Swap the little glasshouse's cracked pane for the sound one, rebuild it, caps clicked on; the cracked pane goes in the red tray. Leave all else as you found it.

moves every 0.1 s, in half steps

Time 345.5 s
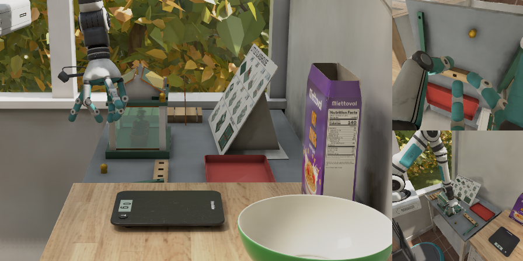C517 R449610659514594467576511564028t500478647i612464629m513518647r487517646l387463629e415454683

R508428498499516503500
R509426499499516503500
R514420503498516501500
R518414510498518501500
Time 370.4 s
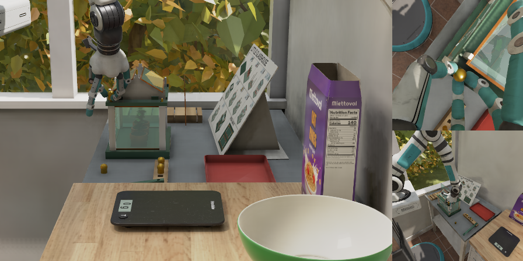C517 R448604688496591541598513482013t500486645i593470643m510513645r493511644l412471645e412453674

Rt501515491
Rt501515491i499500500r504492495l499500500
Rt501515491i499500500
R499490498
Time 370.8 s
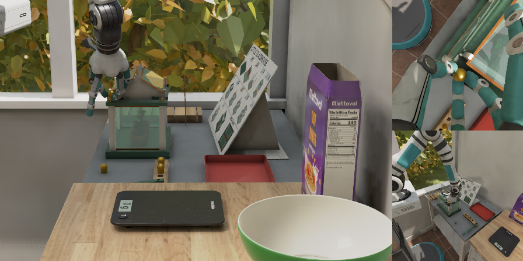C517 R448604688497591541598512482013t500486645i590471645m510513645r493510644l411471645e411453674

R499472494
R498460485500502500500
R497458472500504500500
R497470453500508500500t501515491i499500500m492487491r504493496
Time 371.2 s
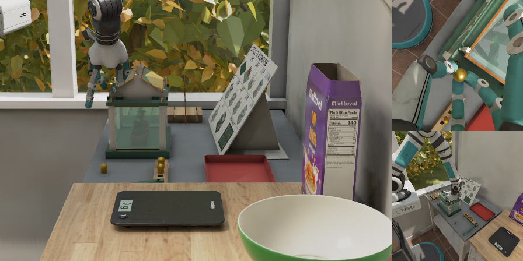C517 R448596684497591540597512480013t500486645i590471645m510513645r493510644l411471645e406448674

R494492429498518501500
R493518415498526501500
R493540415498528501500t501515491
R492556425497528502500t501514491
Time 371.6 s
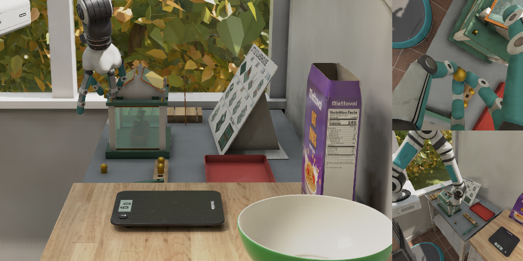C517 R448598670503592540593512466013t500486645i589471645m510513645r493511645l411471645e405451664

R494570436496528500500t501517490m491485490r505491495
R493578443496528500500t501519487m489484488r506490493
R492582449496528500500t501521486m488482487r507488492
R492582453497528499500t501520486
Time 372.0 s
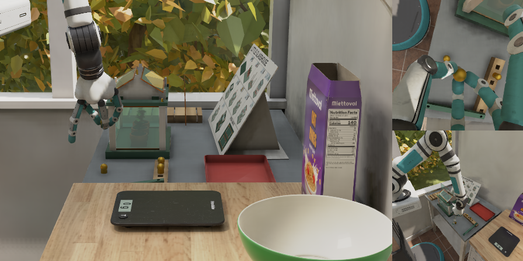C517 R447617654511593536582512444012t500486645i589471645m510513645r493510644l411471645e411463651

R494582452497526499500t501520487
R495580454496526500500t501520487r507489493
R495576456496524500500t501520487
R495562465497520499500t501520487
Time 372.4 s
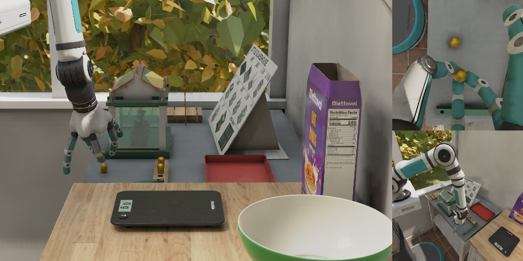C517 R446633645516593532571512431012t500486645i589471645m510513645r493511645l411471645e415478641

R496544482497512499500t501519487r506489493
R498532492t501519487
R499526498t501519487
R498518501t502519487
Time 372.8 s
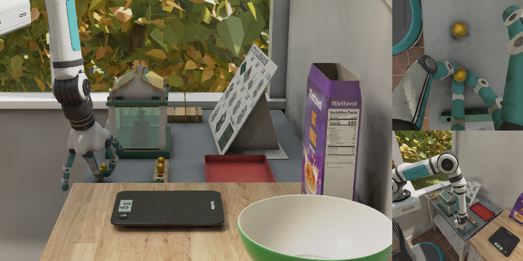C517 R446643641519594530566511425012t500486645i589471645m510513646r493511645l411471645e416486637

R500506500499502498500t502519487
R498500501t502519487
Rt502519487
Rt502519487r506490493
